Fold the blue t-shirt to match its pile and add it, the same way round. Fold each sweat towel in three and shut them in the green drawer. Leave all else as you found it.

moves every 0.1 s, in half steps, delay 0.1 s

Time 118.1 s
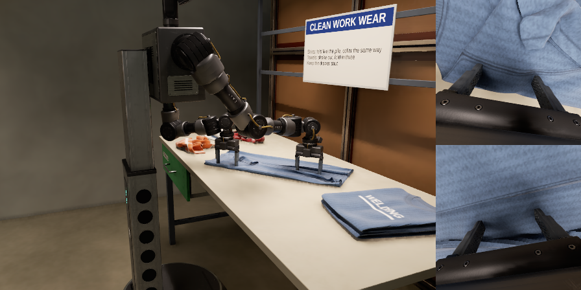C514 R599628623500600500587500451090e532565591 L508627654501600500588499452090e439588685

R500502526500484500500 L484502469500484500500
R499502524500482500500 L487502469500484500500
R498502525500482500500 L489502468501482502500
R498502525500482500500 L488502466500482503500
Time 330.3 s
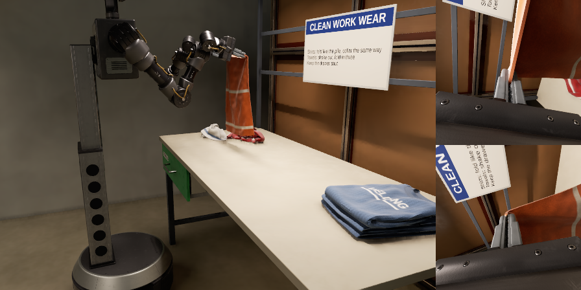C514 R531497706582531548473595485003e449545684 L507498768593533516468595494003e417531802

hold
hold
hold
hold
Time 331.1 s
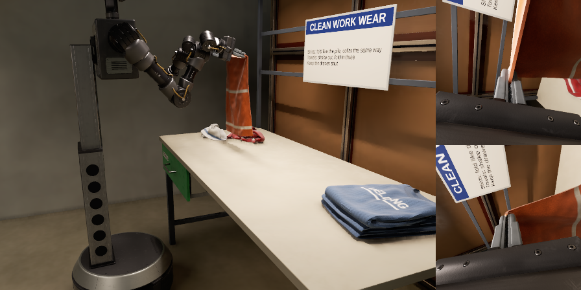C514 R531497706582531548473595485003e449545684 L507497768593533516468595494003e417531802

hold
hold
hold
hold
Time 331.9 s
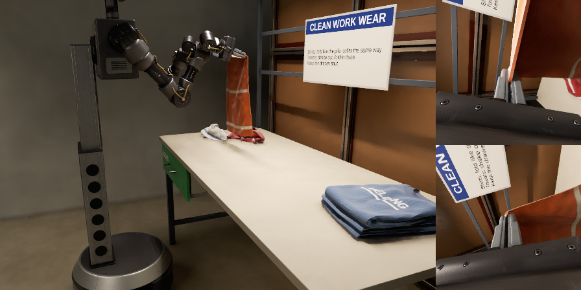C514 R531497706582531548473595485003e449545684 L507497768593533516468595494003e417531802

Re507502486
Re518502472
Re530500455
Re536498447
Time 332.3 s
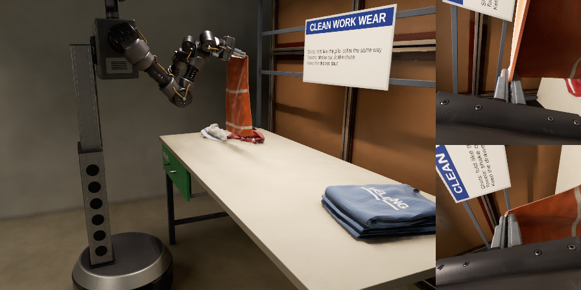C514 R531497706582531548473595485003e450545682 L507497768593533516468595494003e417531802

Re538494445
Re542490444
Re542484444
Re544480443
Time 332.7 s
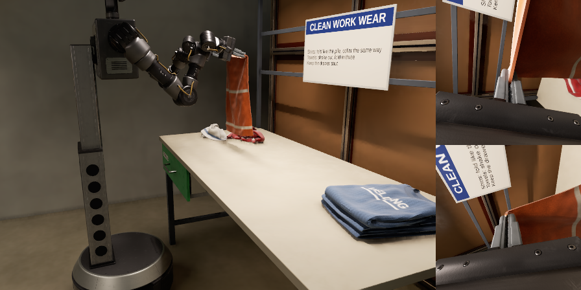C514 R531497706582531548473595485003e457544673 L507498768593533516468595494003e417531802

Re544476443
Re537478451
hold
hold
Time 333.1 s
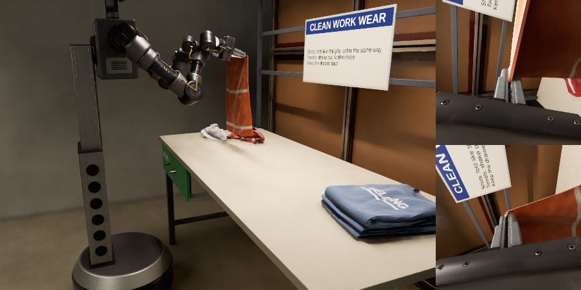C514 R531497706582531548473595485003e465540664 L507498768593533516468595494003e417531802

hold
hold
hold
hold
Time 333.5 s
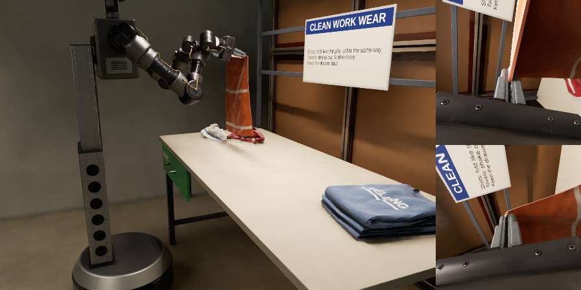C514 R531497706582531548473595485003e466539663 L507497768593533516468595494003e417531802

hold
Re488512510
Re470522530
Re460526543
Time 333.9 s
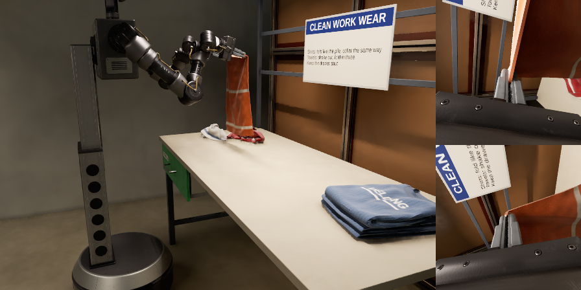C514 R531497706582531548473595485003e465540664 L507498767593533516468595494003e417531802

Re459522544
Re459520544
Re462516545
Re465512542
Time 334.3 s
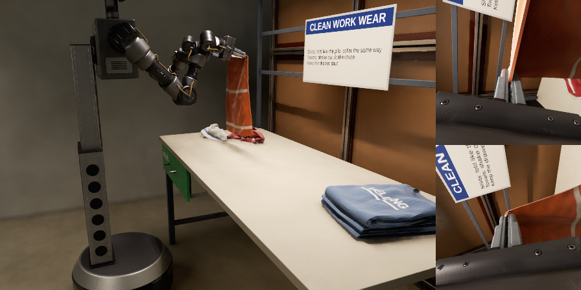C514 R531497706582531548473595484003e457544674 L507497768593533516468595494003e417530802

Re466508541
Re469504541
Re469500541
R506506495499504498500e469502538 L505502496
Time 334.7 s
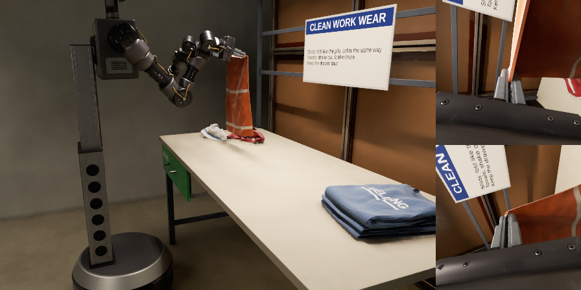C514 R531497706582531548473595484003e450545682 L507498768593533516468595494003e417531802

R519520498499510498500e483514498 L517516496
R530532499499516498500 L529526497500500497500
R536538496499518498500 L535532495
R537542498499514498500 L536534496
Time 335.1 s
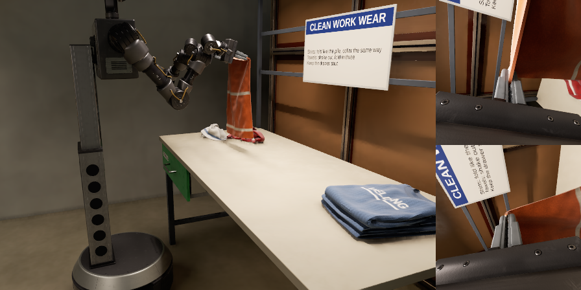C514 R534500707584531544472595486003e447547683 L510501768593532516468595494003e417531802

R534544503 L533540499
R530546509 L529544507
R527546514e470502535 L527546514
R525550511498502501500e483510501 L522548511
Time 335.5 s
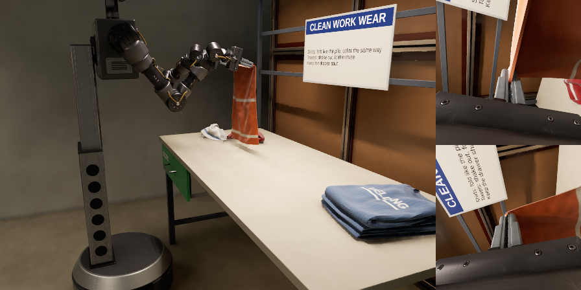C514 R542509707587531539471595487003e443550684 L518509768593532517469595495003e416533801

R514558499498502504500e488520476 L512552498498500501500e485522489
R497558487498502507500e483526467 L495554488498500507500e482524491
R475554482495502509500e482528460 L475550482497500513500
R459544482495500512500e483526457 L459542482496500514500
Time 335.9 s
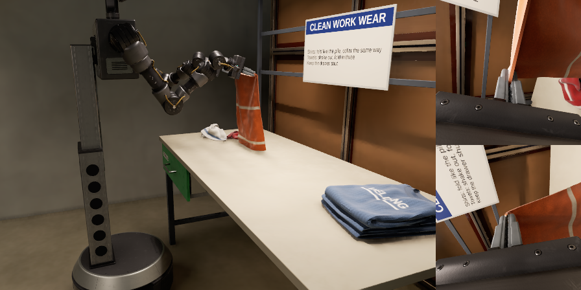C514 R544522708586535538468594486003e439553682 L520522769592535516466594494003e413537799

R452544483493500514500e486526449 L452542483496500514500
R453544481492500515500e491526442 L453544481497502515500
R457546479492502515500e495524434 L458544478496500517500
R460548476493502516500e497522430 L458544475496500517500
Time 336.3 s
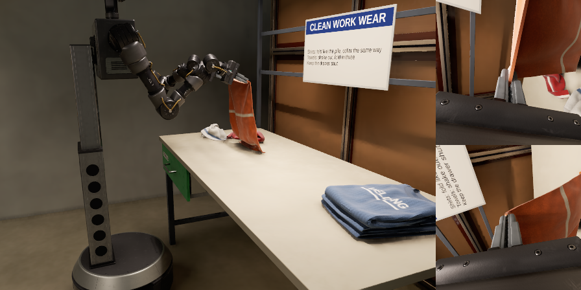C514 R534530705582545536459589481003e435558674 L510531766588545515456590493003e408541799

R458550478494500515500e493522428 L457544476497500515500
R458548480493500514500e490520435 L457546479497500515500
R458550483493500514500e486518439 L456548482496500514500
R458552483493500514500 L456548482496500514500
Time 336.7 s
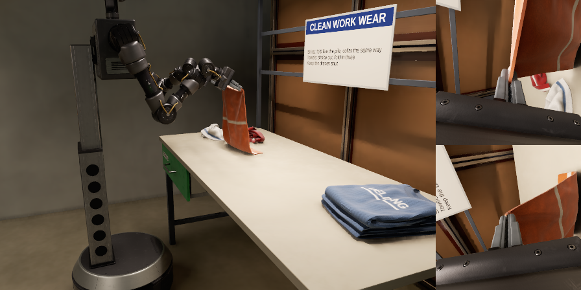C514 R525540701577554534451584478003e433563661 L502540762583554515447584491003e405545799

R458552480493500514500 L458548480496500514500
R458550480493502514500 L458546478497500515500
R457550479493502514500 L457546479497500515500
R457552479493500514500 L455548477497500515500
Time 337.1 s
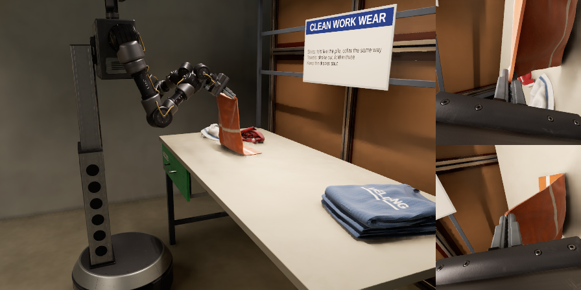C514 R517550698572562531444579475003e429566650 L493550759577562514439579490003e400548800

R455550483494500515500 L457548479496500514500
R455550483492500515500 L455548483494500515500
R456550482492500515500 L456548482494500515500
R457552479493500514500 L455546477497500515500
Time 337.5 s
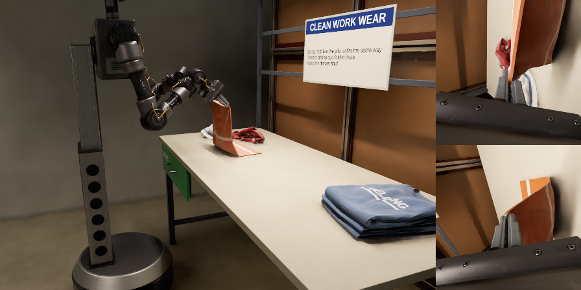C514 R508560695566570529437572471003e424567642 L484560756571570512431572488003e395552799

R455552477493500516500 L457546476497500515500
R455550480493502516500 L455546477496500517500
R453548481492502515500 L454546479496498517500
R454548479490500516500 L455544480496498517500
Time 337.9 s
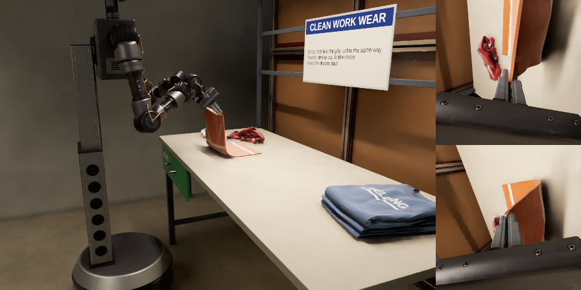C514 R499570691558577525429564469003e417569637 L475570752563577511424564487003e390556796

R454550479491500518500 L455546477497500518500
R454550479493500516500 L454546476496500517500
R452550480493500516500 L454546479496500517500
R452548480491500518500 L454546479494500518500
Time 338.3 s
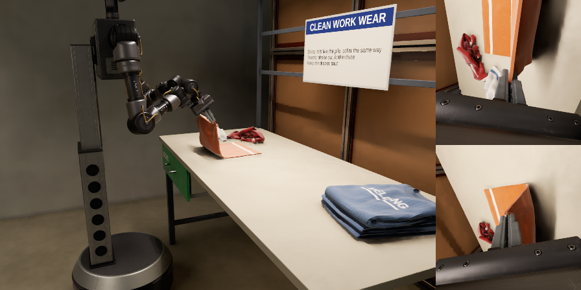C514 R490580687549584522423554466003e411569633 L466580748554584510417554486003e384560793

R452548480490500516500 L454546479496500517500
R451546478492500515500 L455542477496498517500
R448538478493500516500 L451534476497498518500e482510484
R445530478493500516500 L448526475497500518500e483508486
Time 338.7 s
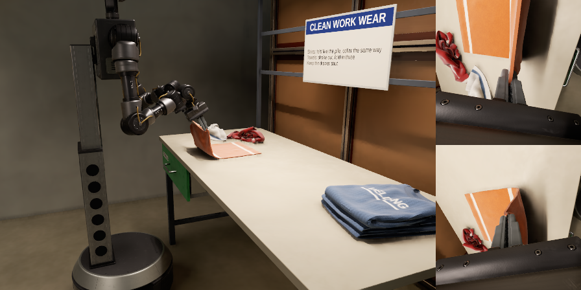C514 R480589684540590518418544463003e405570630 L456589745543590507411544484003e377564789

R447526477492500515500e489494468 L447524477497500515500
R444528476490500516500e488494466 L446524475496500517500
R444528476490500516500e481496474 L446524475496500517500
R447524477492500515500e477494478 L450520477497500515500
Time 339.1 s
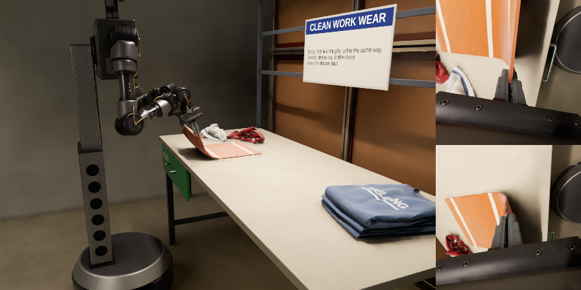C514 R469594680530594513414533461003e400569625 L445594740533594506407533484003e373565786

R448516478495500512500e478494474 L451514478497498513500
R449510480495500509500e479492471 L454506479498498510500
R449508480495500507500e479490468 L454504479498500510500
R451506478495500507500e477490469 L452504477498500507500
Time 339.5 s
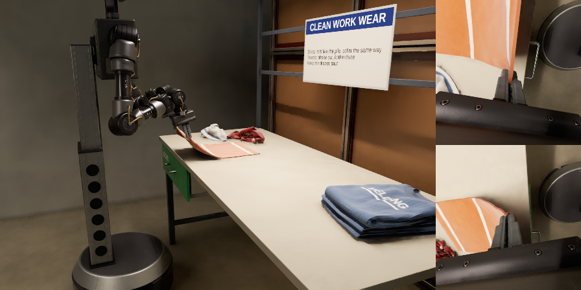C514 R459597676523597510412525460003e395568620 L435597736525597505405525483003e369567785

R451506478496500508500e477490472 L452504477498500507500
R456506482496500508500e481490477 L459504482498500507500
R473504489 L478502489
L493500495
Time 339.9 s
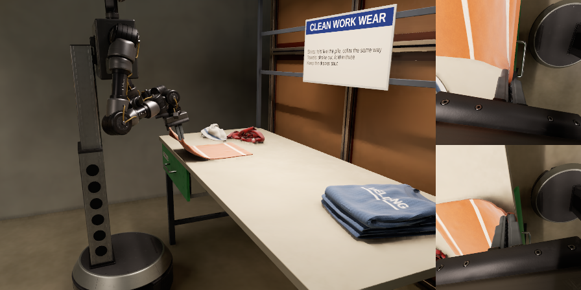C514 R451598672519598509411521460003e390566614 L427598733521598504404522483003e366567785

hold
hold
R514500504498502501500 L518496503498498501500
R530498511 L533494509500494503500
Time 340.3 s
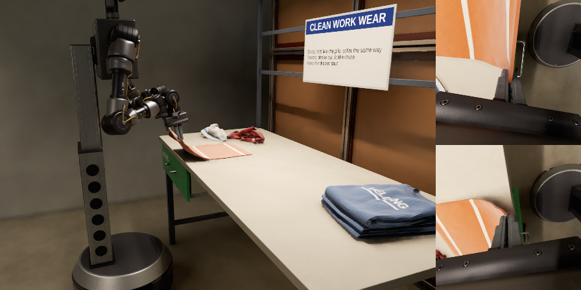C514 R451598672519598508411520460003e389566614 L427598733520598503404521483003e366567785

R540498514497502503500 L541496512500494503500
R541498515497502503500 L544496513498494501500
R537500513497502503500 L539500512498496501500
R530504511 L532502510500498503500
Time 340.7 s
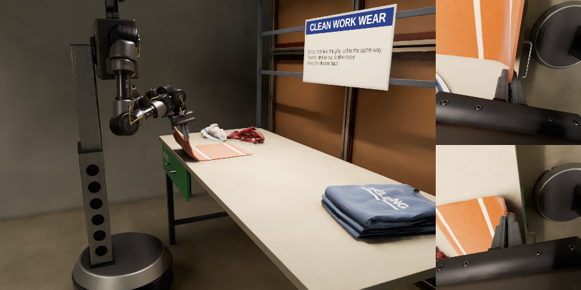C514 R459598675517598507410519461003e396568620 L435598736519598504404519479003e369568781

R527506511498500504500 L529504510500500503500
R529506510498500504500 L529504510498500504500
R530506511497500505500 L530506511499498506500
R527506511 L529506510499498506500
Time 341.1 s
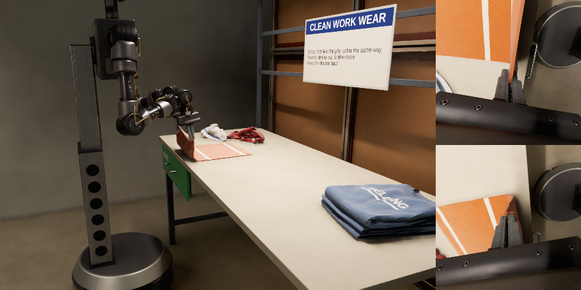C514 R464599677515599506409517461003e401569627 L440598738517599503404517479003e371568777

R518502506 L519504507
R506500501
hold
hold
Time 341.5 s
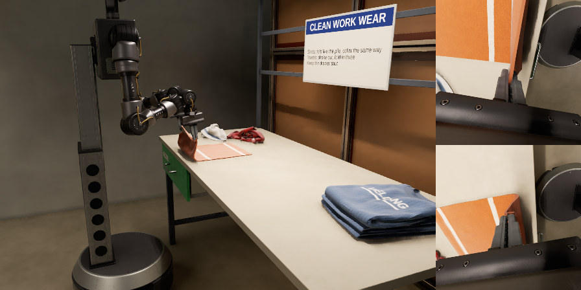C514 R468600679514599505409515461003e404570630 L445600739514599503403514479003e373567774

R500500500
hold
hold
hold
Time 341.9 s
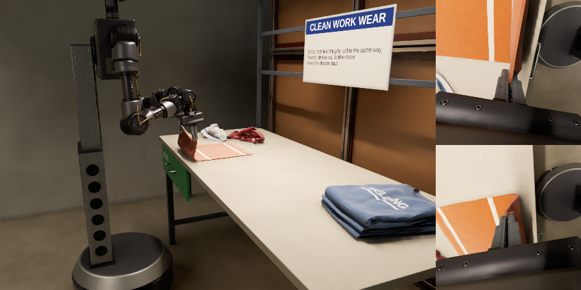C514 R468600679514599505409515461003e404570630 L445599739514599503403515479003e373567774

L500500500
hold
hold
hold
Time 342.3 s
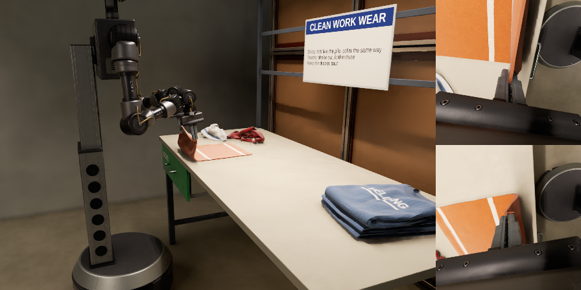C514 R468600679514599505409515461003e404570630 L445599739514599503403515479003e373567774

R498500501 L497498503 B501500499
R496500501 L491498502 B503500496
R491500502 L487500500 B505500493
R487500500498498501500 L483502501500498500500 B507500489
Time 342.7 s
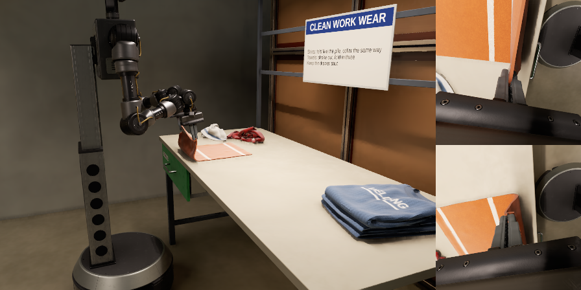C514 R468600679514599505409515462003e404570630 L445599739515599503403515479003e374568775

R484500503498496501500 L477502501500496500500 B510500486
R481502505 L471500503498496501500 B512500483
R478502508500496500500 L468500506500496503500 B514500481
R476500512500494500500 L465500508498494501500 B514500480
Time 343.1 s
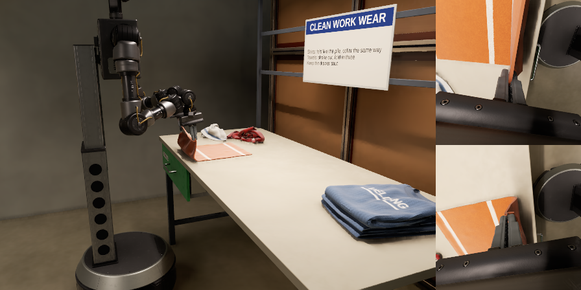C514 R467600677514599504408515464003e404570628 L445599737515599502403515481003e377568778

R474500516501492502500 L462500511500494500500 B515500479
R476500518501492502500 L459500513500492500500 B516500479
R477500519498492501500 L459500513501492502500 B515500479
R480500519498492501500 L463500515500492503500 B514500480
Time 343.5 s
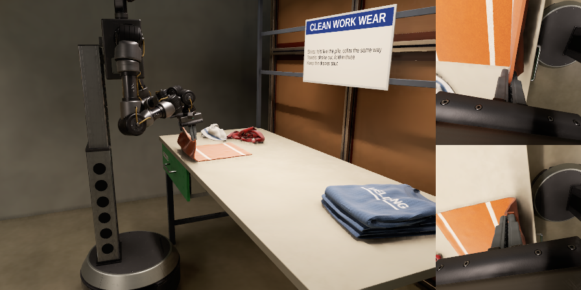C514 R467600676514599505408515464003e403570627 L446599737515599503403515482003e384568785

R481500518500492500500 L465500514498494501500 B513500482
R484500518500494500500 L467500514500494500500 B512500484
R487500519500494500500 L472500513500492500500 B509500487
R491500518500494500500 L477500513e495496522 B507500490
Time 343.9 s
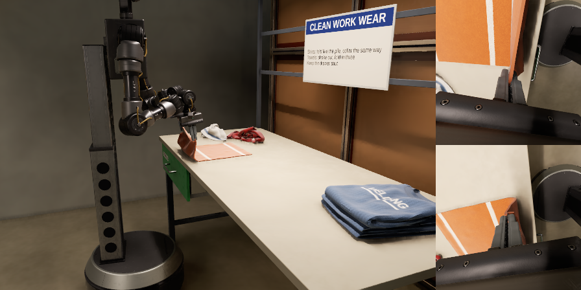C514 R467600676514599504408515464003e404569626 L446599737515599503403515482003e389568791

R494500515500494500500 L483500511500494503500e496496517 B505500494
R499498511 L490500510e496496511
R502500512498496501500 L494500508500496500500e494498505
R502500509 L494498505
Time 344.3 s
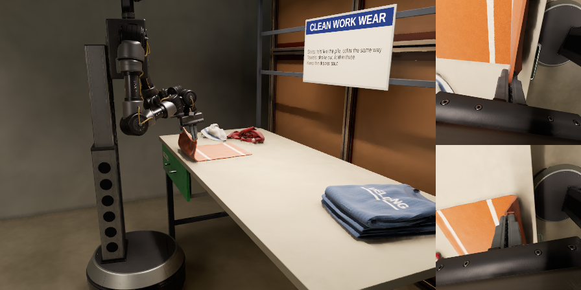C514 R468600678514599505408515462003e405569627 L445599739514599503403514480003e392567795

R502500506500498500500 L495498504500498500500
L498500504
R500500500
L500500500
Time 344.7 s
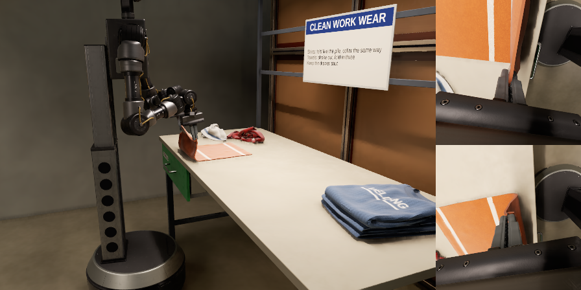C514 R468600679514599505409515461003e406570628 L445599739514599503403515479003e391567795

hold
hold
hold
R512512505498502507500 L512512505498498507500
R526522510495502512500 L525524511497498515500
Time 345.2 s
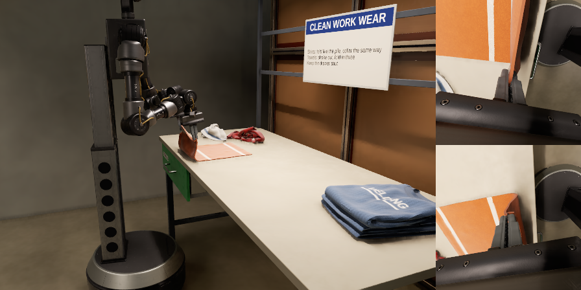C514 R468600679514599505409515461003e406570628 L445599739514599503403515479003e391567796

R531528513493500516500 L531528513497498518500
R532528510491498518500 L531528513497498518500
R532528510493500519500 L530528514496496517500
R530526511493500516500 L529528513496496517500
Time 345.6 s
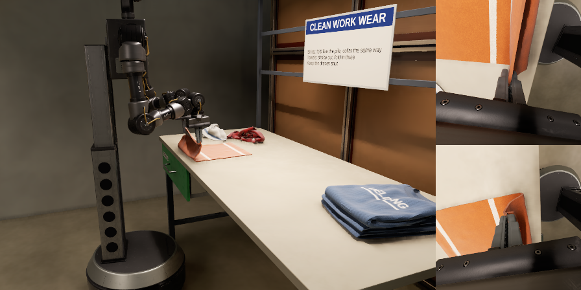C514 R474605682503600501408503461003e412571637 L450605742502600500403503477003e390569786

R530526511493500516500 L529528513497498518500
R530526511493500516500 L530528514497498518500
R530528509493500516500 L529528513497498515500
R528528508493500514500 L527528511497500515500
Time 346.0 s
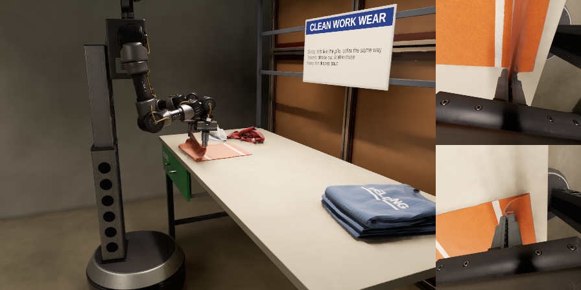C514 R480611684490599496408490461003e421570646 L456611744490599497404489475003e394570776

R526526510493500514500 L525528511497500515500
R526526510493500514500 L525526511497500515500
R526528510494500515500 L527526511496500514500
R526530510493500514500 L527528511496500514500
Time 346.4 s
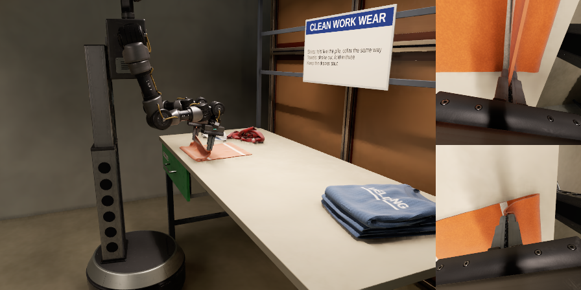C514 R486617686480598491410478462003e430567653 L462617747479598495406478476003e401568769

R527528511493500514500 L527528511497500515500
R526526510493500514500 L525526511497500515500
R517514504 L515514506
L504504502
